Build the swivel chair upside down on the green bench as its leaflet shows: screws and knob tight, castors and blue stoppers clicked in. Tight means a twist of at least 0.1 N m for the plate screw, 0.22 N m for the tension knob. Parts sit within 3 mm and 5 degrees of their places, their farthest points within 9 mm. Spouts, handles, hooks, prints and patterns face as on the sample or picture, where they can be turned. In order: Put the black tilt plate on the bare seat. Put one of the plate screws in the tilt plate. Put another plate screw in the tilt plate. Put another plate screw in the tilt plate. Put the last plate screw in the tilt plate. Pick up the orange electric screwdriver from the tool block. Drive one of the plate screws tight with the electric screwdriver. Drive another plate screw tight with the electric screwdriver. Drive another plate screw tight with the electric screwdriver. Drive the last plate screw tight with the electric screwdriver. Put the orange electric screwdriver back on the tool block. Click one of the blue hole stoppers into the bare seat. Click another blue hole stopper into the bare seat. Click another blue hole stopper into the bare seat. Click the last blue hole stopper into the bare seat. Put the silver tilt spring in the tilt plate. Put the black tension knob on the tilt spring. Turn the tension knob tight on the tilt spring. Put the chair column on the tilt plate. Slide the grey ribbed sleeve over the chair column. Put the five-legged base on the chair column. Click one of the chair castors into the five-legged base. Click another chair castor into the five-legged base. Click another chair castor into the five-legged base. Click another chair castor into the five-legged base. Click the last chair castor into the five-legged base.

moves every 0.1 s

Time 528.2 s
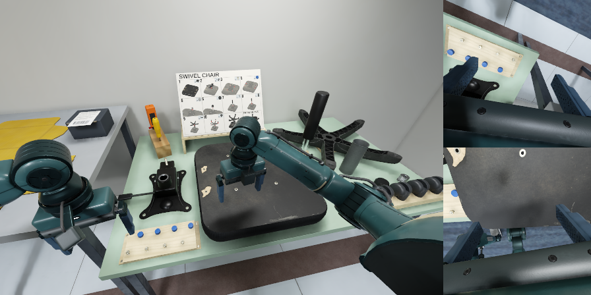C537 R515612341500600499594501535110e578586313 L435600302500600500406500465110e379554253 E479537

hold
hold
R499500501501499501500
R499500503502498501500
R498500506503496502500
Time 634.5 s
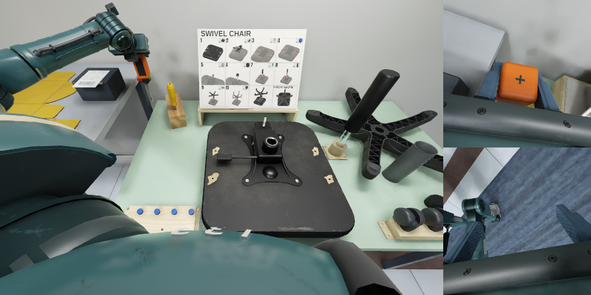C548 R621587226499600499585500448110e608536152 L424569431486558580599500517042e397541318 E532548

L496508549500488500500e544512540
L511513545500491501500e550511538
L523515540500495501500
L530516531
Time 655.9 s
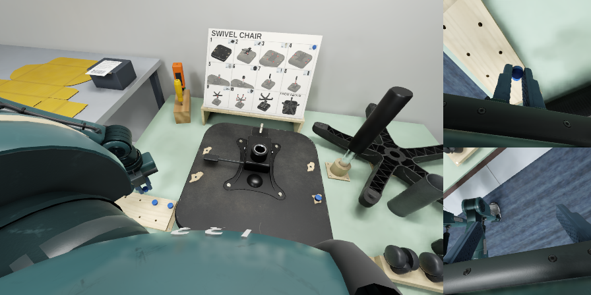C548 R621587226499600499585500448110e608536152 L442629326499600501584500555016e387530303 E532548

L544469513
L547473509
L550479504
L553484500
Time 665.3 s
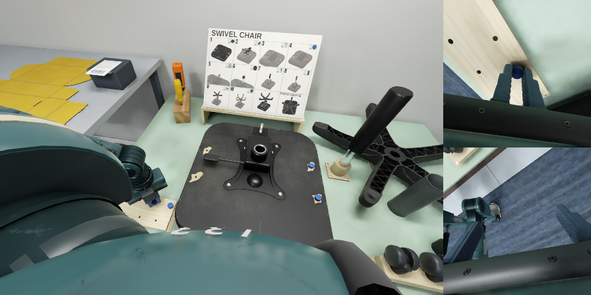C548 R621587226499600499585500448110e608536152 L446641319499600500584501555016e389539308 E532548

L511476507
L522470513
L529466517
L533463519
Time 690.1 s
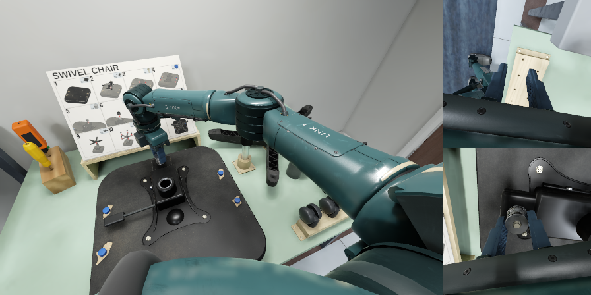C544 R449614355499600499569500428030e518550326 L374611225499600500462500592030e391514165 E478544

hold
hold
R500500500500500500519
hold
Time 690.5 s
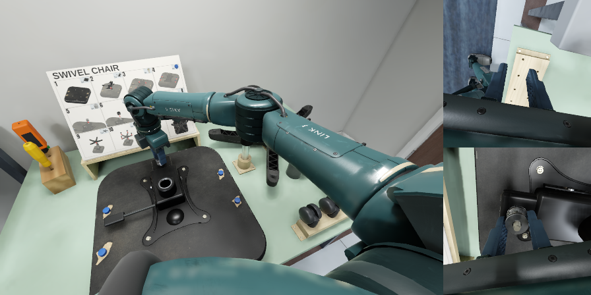C544 R449615355499600499569500428033e518551326 L374611225499600500462500592030e391514165 E478544

hold
hold
R500498500
R500487500
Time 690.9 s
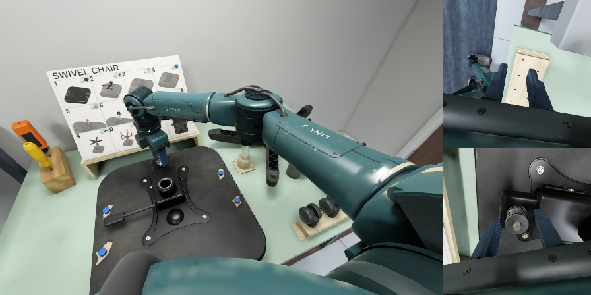C544 R449615355499600499569500428049e518551326 L374611225499600500462500592030e391514165 E478544

R502474500500500500513
R511464497500499500500
R524465494500496500500
R538479490500494500500
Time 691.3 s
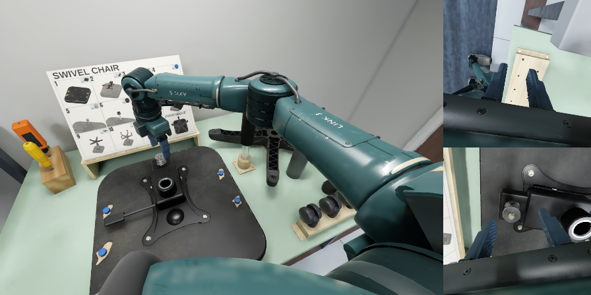C544 R454602354499600500571501430062e526544330 L374611225499600500462500592030e391514165 E478544

R549495486499492499500
R554504485499491499500
R554506485499491500500
R554507484499491500500
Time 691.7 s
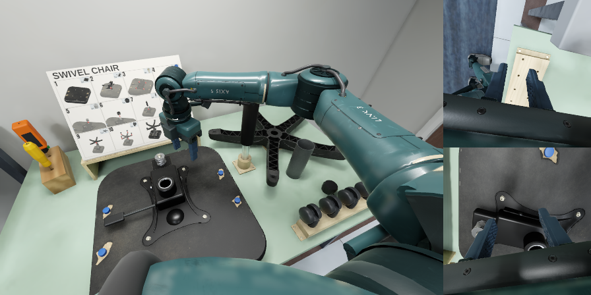C544 R476601348499600500579501439062e551544334 L374611225499600500462500592030e391514165 E478544

R554506484499491499500
R554506485500491499500
R555506485500491500500
R554506485499491500500
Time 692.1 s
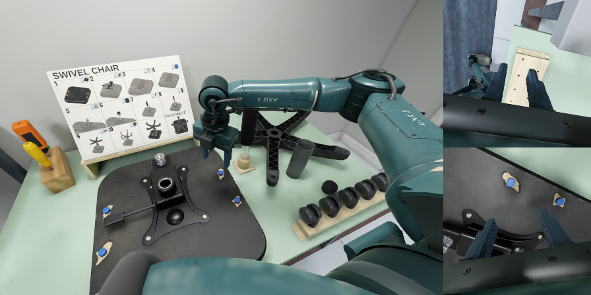C544 R499603341498600500587501450062e575545331 L374611225499600500462500592030e391514165 E478544

R554506485499491499500
R554506486499491499500
R554506487499492499500
R555506491500492500500
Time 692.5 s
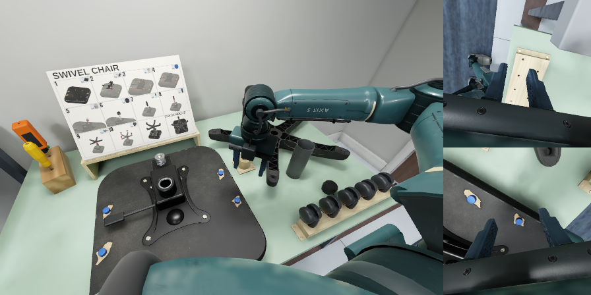C544 R522605335499600500592501462062e597545320 L374611225499600500462500592030e391514165 E478544

R555507496500491500500
R555507503500491499500
R554508508500491499500
R554508510499491500500
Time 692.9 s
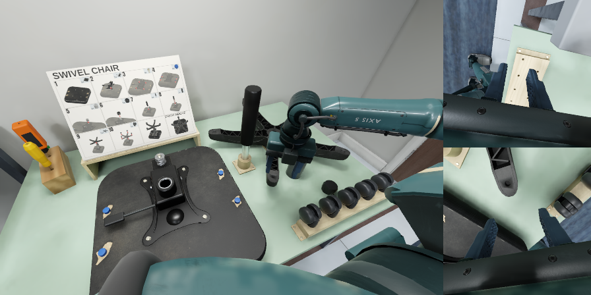C544 R546608336499600500597501475062e614543303 L374611225499600500462500592030e391514165 E478544

R554508511499491500500
R553508512500491499500
R553508512501491499500
R554509512500491500500
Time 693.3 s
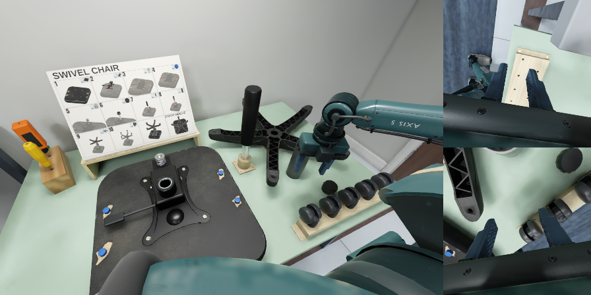C544 R570612341499600500599501488062e622540289 L374611225499600500462500592030e391514165 E478544

R554509512500492500500
R553512512500492499500
R549516511500492499500e504501490
R538528508500493500500
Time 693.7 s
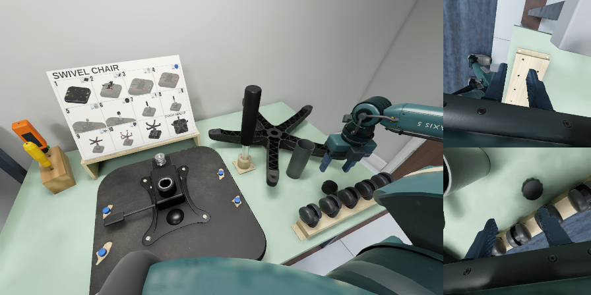C544 R592617346499600499600501500062e625538282 L374610225499600500462500592030e391514164 E478544

R526538506501495500500
R512535503
R503524501
R500512500
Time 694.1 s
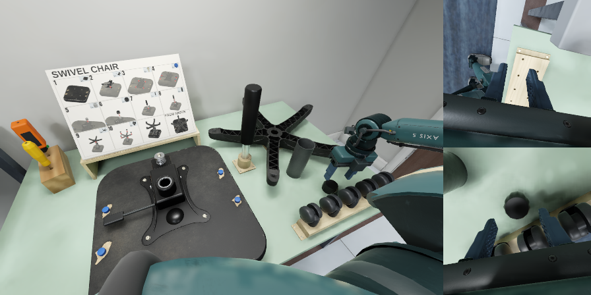C544 R599630347499600500600501504062e624540285 L374610225499600500462500592030e391514164 E478544

hold
hold
hold
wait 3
R499499501
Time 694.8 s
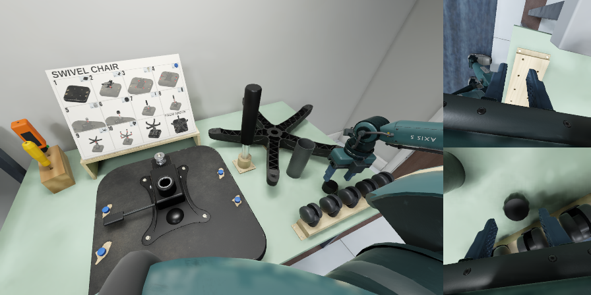C544 R599631347499600500600501504062e624540285 L374610225499600500462500592030e391514164 E478544

hold
R500500500
hold
R500502500
R500513500
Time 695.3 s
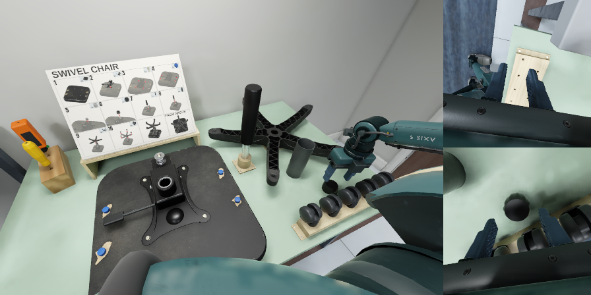C544 R599632348499600501600501504062e623540286 L374610225499600500462500592030e391514164 E478544

R500524500
R499528500
R500524500
R500514500
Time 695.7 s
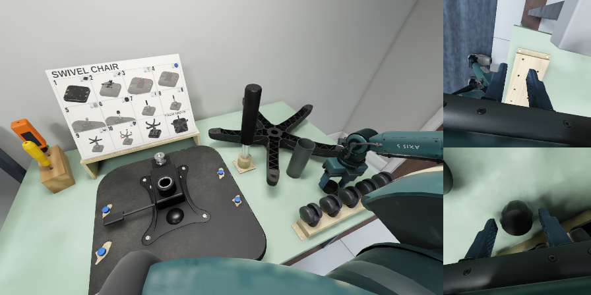C544 R599643347499600500600501504062e621543290 L374610225499600500462500592030e391514164 E478544

R500505500
hold
R500500500500500500460
R500500500500500500460
R500500500500500500460
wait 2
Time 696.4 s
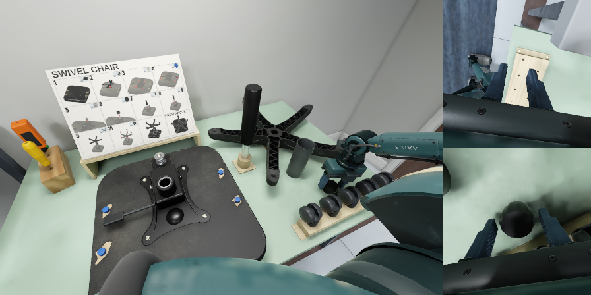C544 R599643347499600500600501504059e621543291 L374610225499600500462500592030e391514164 E478544

hold
R500499500500500500460
R500499500500500500490
R500500500500500500490
R500500500500500500490
hold
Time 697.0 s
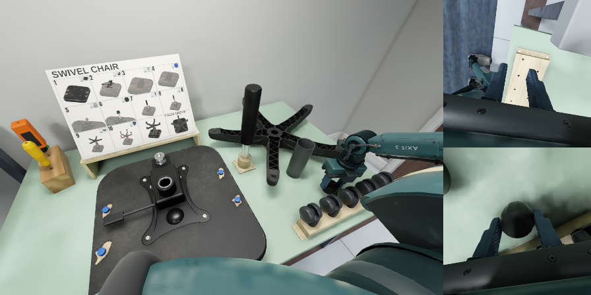C544 R599643347499600500600501504047e621543291 L374610225499600500462500592030e391514164 E478544

hold
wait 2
R500487500
R499473500
R495460499
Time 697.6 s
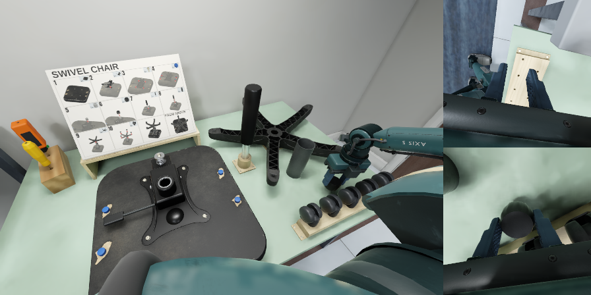C544 R599635347499600500600501504047e622541288 L374610225499600500462500592030e391514164 E478544

R488455498
R473461494
R459473491
R451482490
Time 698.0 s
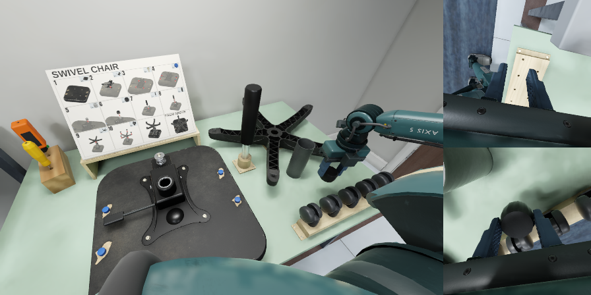C544 R585620344499600500600501504047e624539284 L374610225499600500462500592030e391514164 E478544

R449485489
R449486489
R449486489
R448486488
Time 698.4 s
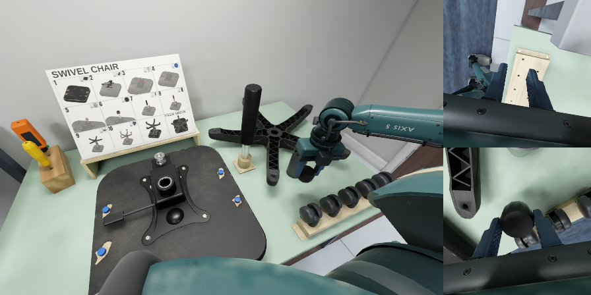C544 R563614339499600500600501504047e621541291 L374610225499600500462500592030e391514164 E478544

R448486489
R448486491e479506533
R448487493
R448487497
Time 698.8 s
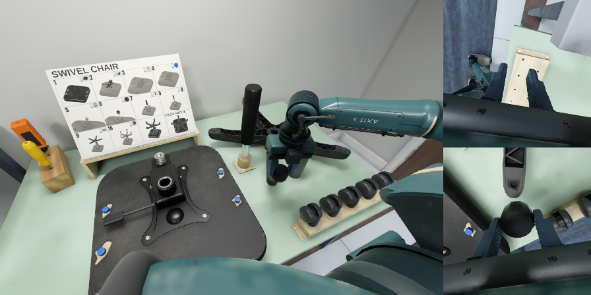C544 R541608336499600500600501504047e612544305 L374609225499600500462500592030e391514164 E478544

R447488500
R447490504
R447491508
R448492512
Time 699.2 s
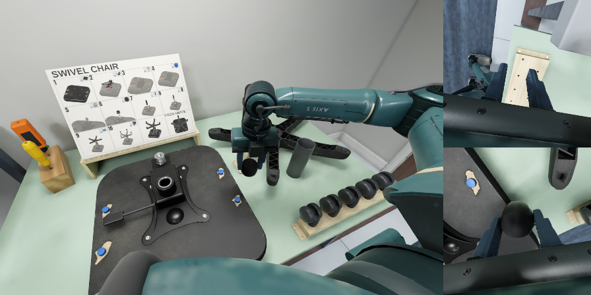C544 R518604338499600499600501504047e594547321 L374609225499600500462500592030e391514164 E478544

R449493515
R449493517
R449493519e450496518
R450494519
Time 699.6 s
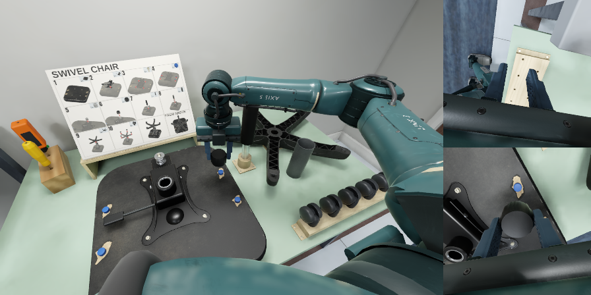C544 R495601346499600499600501504047e573548331 L374610225499600500462500592030e391514164 E478544

R450494519
R450495519
R450495520
R450494520
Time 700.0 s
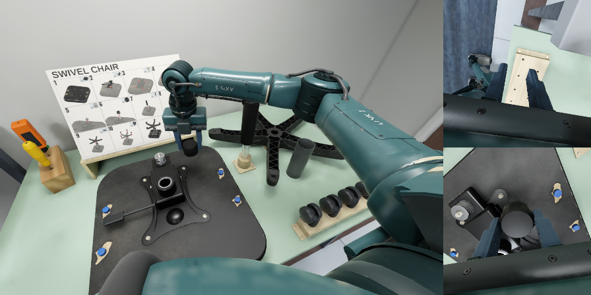C544 R473599354499600499600501504047e549546334 L374610225499600500462500592030e391514164 E478544

R450495519
R451499517
R453503515
R465505511
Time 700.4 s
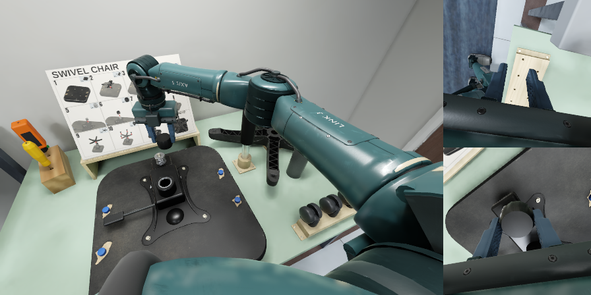C544 R453599360499600498600501504047e523544329 L374610225499600500462500592030e391514164 E478544

R478506507
R490504504
hold
hold
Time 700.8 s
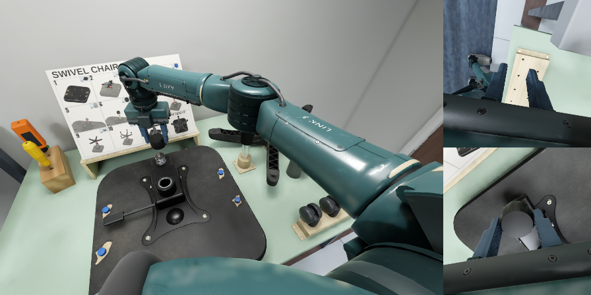C544 R448600361499600499600501504047e515544325 L374610225499600500462500592030e391514164 E478544

hold
hold
R500501495
R501502490
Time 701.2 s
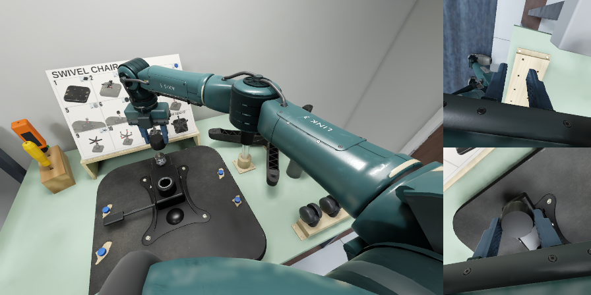C544 R449601360499600499600501504047e516544325 L374610225499600500462500592030e391514164 E478544

R501503486
R501504486499500499500
R500507490
R500508495
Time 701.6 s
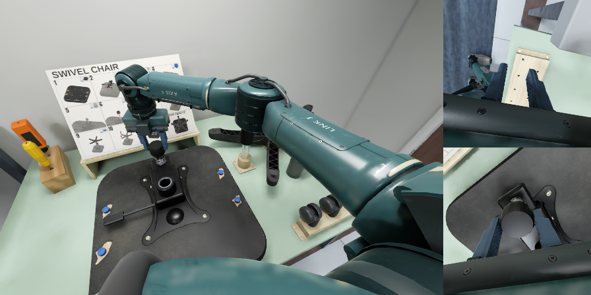C544 R449603355500600498600500504047e518546327 L374610225499600500462500592030e391514164 E478544

R500508499
R500507500
hold
R500503501
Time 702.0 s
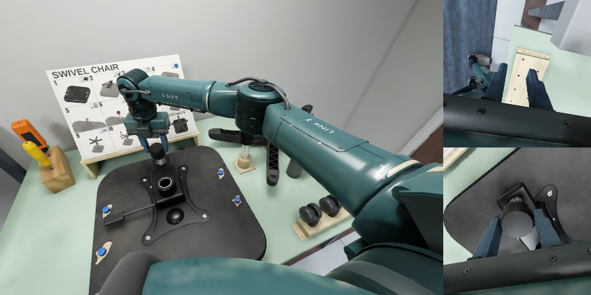C544 R449605355499600498600501504047e518547327 L374610225499600500462500592030e391514164 E478544

hold
hold
R500503501500522500500
R500503501500545500500
R500503501500554500500
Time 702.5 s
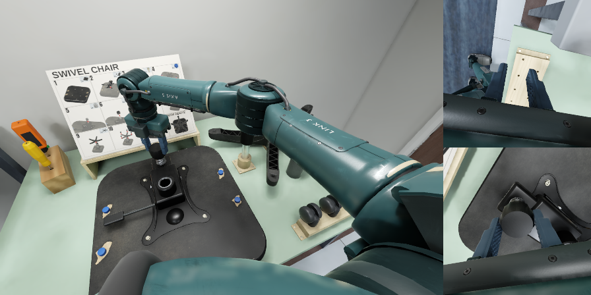C544 R449605355499600498593500464047e518547327 L374610225499600500462500592030e391514164 E478544

R500503501500555500500
R500503501500555500500
R500503501500555499500
R500503501500555499500
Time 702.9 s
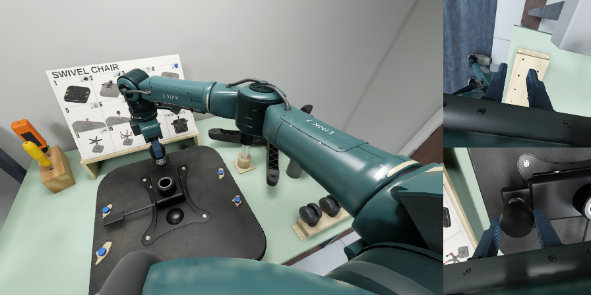C544 R449605355499600498538499407047e518548327 L374610225499600500462500592030e391514164 E478544

R500503501500555499500
R500503501500556499500
R500503501500556499500
R500503501500555499500
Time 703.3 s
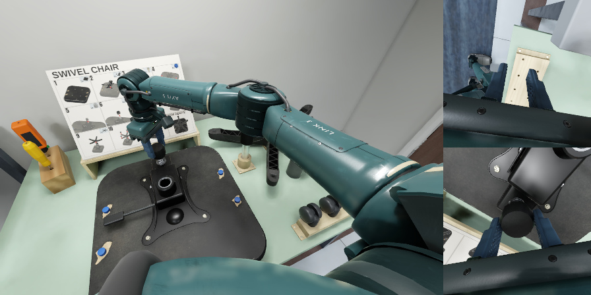C544 R449605355499600499458498409047e519548327 L374610225499600500462500592030e391514164 E478544

R500503501500555499500
R501503501500555499500
R501503501500555499500
R501503501500555499500
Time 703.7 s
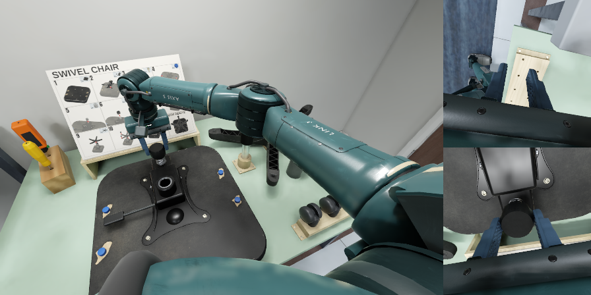C544 R449605355499600499405498467047e519549327 L374610225499600500462500592030e391514164 E478544

R501503501499555499500
R501503501499555499500
R501503501499555499500
R501503501499556499500
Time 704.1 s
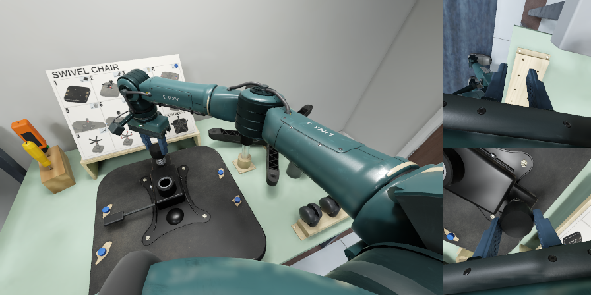C544 R449605355499600499411500546047e519550327 L374610225499600500462500592030e391514164 E478544

R501503501499556499500e498506498
R501503501499555499500
R501503501499555500500
R501503500499555500500
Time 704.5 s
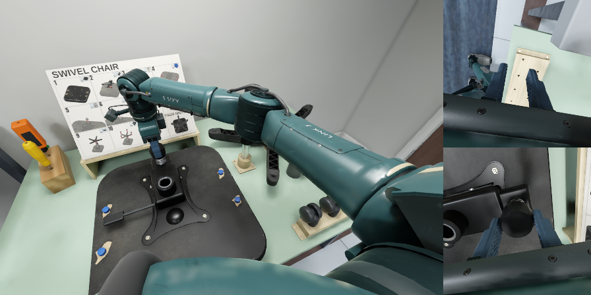C544 R449605355499600499472501596047e519551326 L374610225499600500462500592030e391514164 E478544

R501503500499552500500
R501503500499533500500
R501503500499512500500
hold
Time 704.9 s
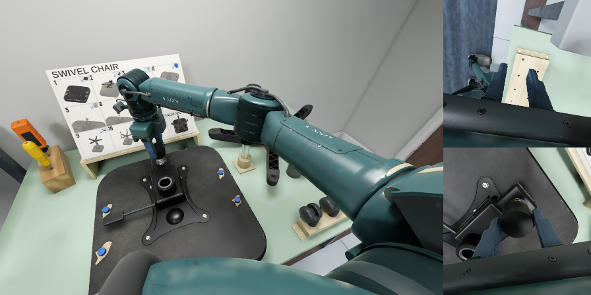C544 R449605355499600499511501599047e519552326 L374610225499600500462500592030e391514164 E478544

hold
R500500500500500500500
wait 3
R500500500500500500510
R500500500500500500508
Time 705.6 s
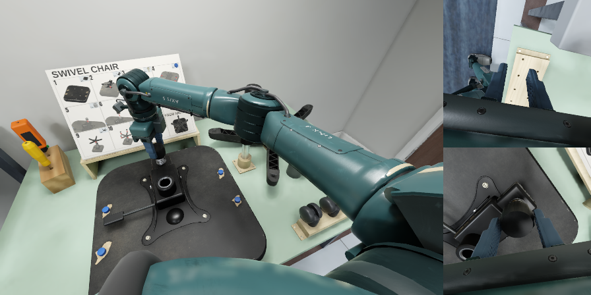C544 R449605355499600499511501599054e519552326 L374610225499600500462500592030e391514164 E478544

hold
hold
R500501500499492500500
R501502501499471500500
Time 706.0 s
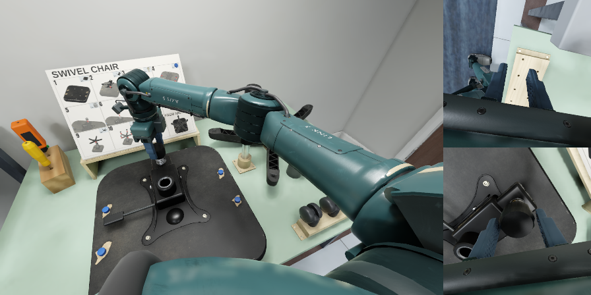C544 R449605355499600498501502600055e518552326 L374610225499600500462500592030e391514164 E478544

R501502501500453500500
R500501500500446500500
R500500500500445500500
R500500500500445500500
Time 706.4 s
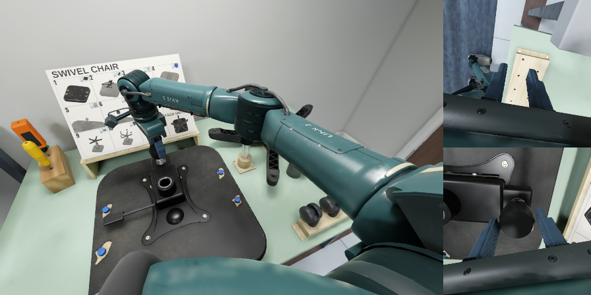C544 R449605355500600499429501570055e518551326 L374610225499600500462500592030e391514164 E478544

R500500500500445500500
R500500500500445500500
R500501500500444500500
R500500500499445500500
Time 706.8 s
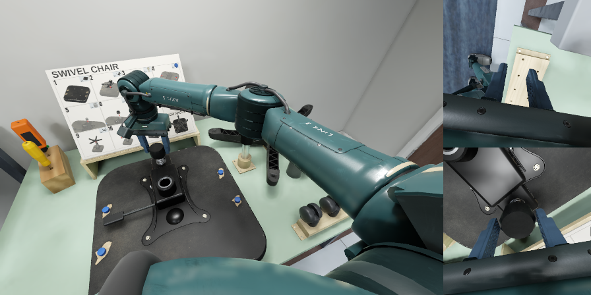C544 R449606355500600499400500495055e519549326 L374610225499600500462500592030e391514164 E478544

R500500500499445500500
R500500500500444501500
R500500500500444501500
R500500500500445500500
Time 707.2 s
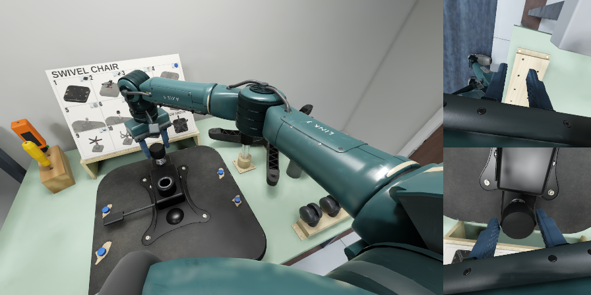C544 R449605355499600499436498423055e519549327 L374610225499600500462500592030e391514164 E478544

R500500500500445500500
R500500500500445500500
R500500501500445500500
R500500500500445500500
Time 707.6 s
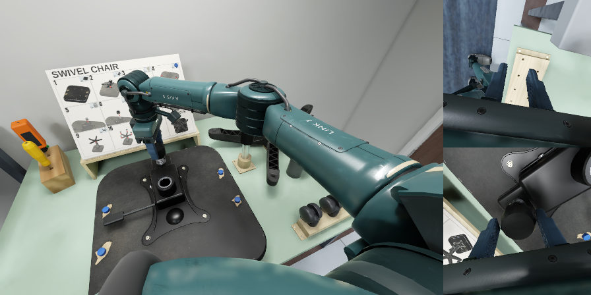C544 R449605355500600499513499401055e519548327 L374610225499600500462500592030e391514164 E478544

R500500500500445500500
R500500500499444500500
R500500501499445500500
R500500500500445500500
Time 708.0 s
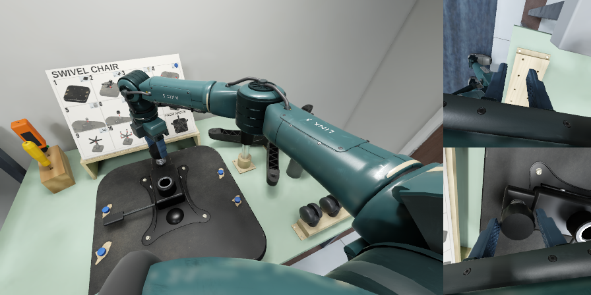C544 R449606355500600498582499442055e519547327 L374610225499600500462500592030e391514164 E478544

R500500500500444501500
R500500500500444500500
R500500500500445500500
R500500499500445500500
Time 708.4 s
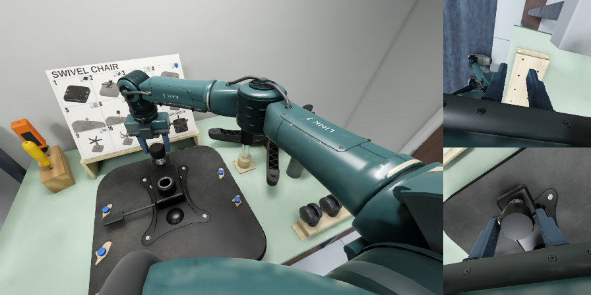C544 R449605355499600499598501522055e519546327 L374610225499600500462500592030e391514164 E478544

R500500500500445500500
R500500501500445500500
R500500500500454500500
R500500500500474500500
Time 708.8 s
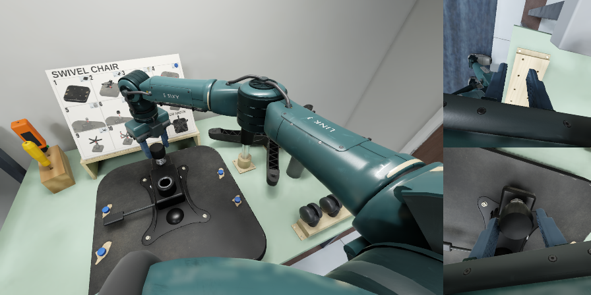C544 R449605355499600499559502580055e519546327 L374610225499600500462500592030e391514164 E478544

hold
hold
R500500500500500500460
R500500500500500500460
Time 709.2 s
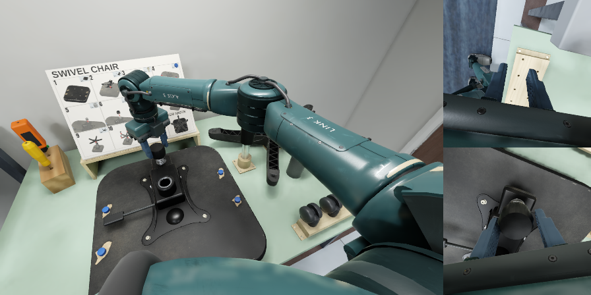C544 R449605355499600499557502582049e519546327 L374610225499600500462500592030e391514164 E478544

R500500500500500500460
R501500501500501500490
R501500501500509500490
R501500501500530499490
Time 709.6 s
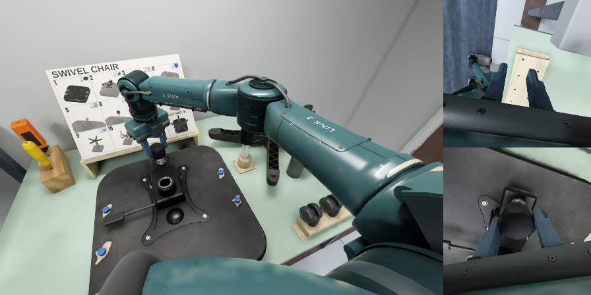C544 R449605355499600498565502576047e519546327 L374610225499600500462500592030e391514164 E478544

R501500501500548499500
R501500501500555500500
R501500501500557500500
R501500501500557499500e498504499
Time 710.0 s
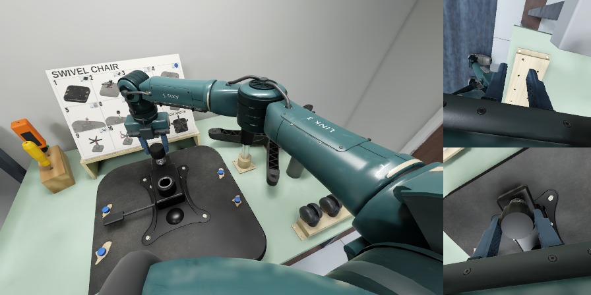C544 R449605355499600499600501505047e519546327 L374610225499600500462500592030e391514164 E478544

R501500501500556499500
R501500501500556500500
R501500501500556500500
R501500501500556499500
